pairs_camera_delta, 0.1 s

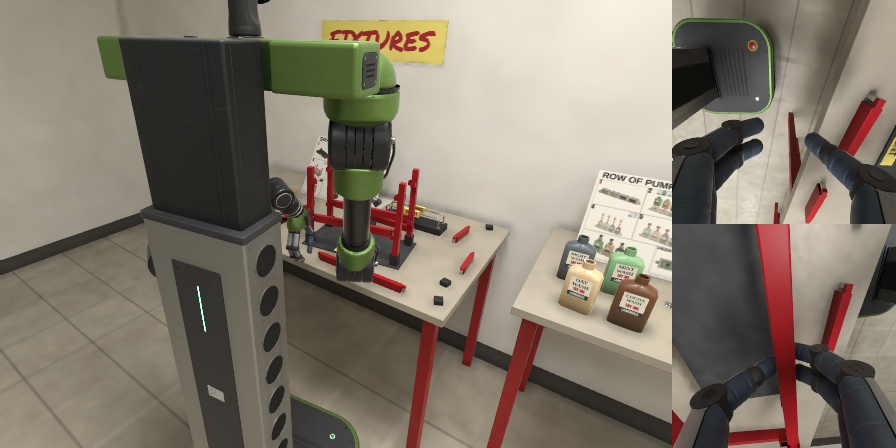R 55 -1 1403, -22 87 44, -45 31 -84, 10, tips 0 -13 144, 12 14 146, -12 14 146. L -102 93 1268, 12 92 36, 51 -37 78, 40, tips 0 29 146, 12 -28 146, -12 -28 146. Base. Camera 1477, 1 -90 -44

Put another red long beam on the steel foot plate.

R: position x=+1 y=+7 z=+3 rotation rx=+0.5 ry=-0.1 rz=+0.4 grip=-10 thumb thumb_x=+0 thumb_y=+24 thumb_z=-11 index index_x=+0 index_y=-24 index_z=-12 middle middle_x=+0 middle_y=-23 middle_z=-11 | L: position x=+0 y=+0 z=+0 grip=-1 thumb thumb_x=+0 thumb_y=+0 thumb_z=+0 index index_x=+0 index_y=+1 index_z=+0 middle middle_x=+0 middle_y=+1 middle_z=+0 | base forward=+0 left=+0 turn_left=+0.0
